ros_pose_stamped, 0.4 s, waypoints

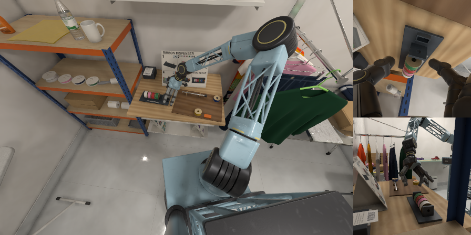R 747 133 106, 22 45 -87, -97 20 -14, 72, tips 0 -49 175, 30 124 157, 0 46 178, -30 125 157. Base. Camera 9 191 846, 53 -10 -84, -18 -98 0
pose: {position: {x: 0.7474, y: 0.1335, z: 0.1061}, orientation: {x: -0.626, y: 0.737, z: 0.104, w: 0.234}}
gripper: {position: 0.0716}
thumb: {thumb_x: 0.0000, thumb_y: -0.0487, thumb_z: 0.1754}
index: {index_x: 0.0303, index_y: 0.1242, index_z: 0.1571}
middle: {middle_x: 0.0000, middle_y: 0.0462, middle_z: 0.1777}
ring: {ring_x: -0.0303, ring_y: 0.1246, ring_z: 0.1571}
base: {forward: 0.0000, left: 0.0000, turn_left: 0.000}

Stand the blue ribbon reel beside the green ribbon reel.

pose: {position: {x: 0.7173, y: -0.0153, z: 0.0960}, orientation: {x: -0.730, y: 0.677, z: -0.046, w: 0.075}}
gripper: {position: 0.0715}
thumb: {thumb_x: 0.0000, thumb_y: -0.0486, thumb_z: 0.1755}
index: {index_x: 0.0303, index_y: 0.1246, index_z: 0.1576}
ring: {ring_x: -0.0303, ring_y: 0.1238, ring_z: 0.1570}
base: {forward: -0.0002, left: 0.0000, turn_left: 0.000}
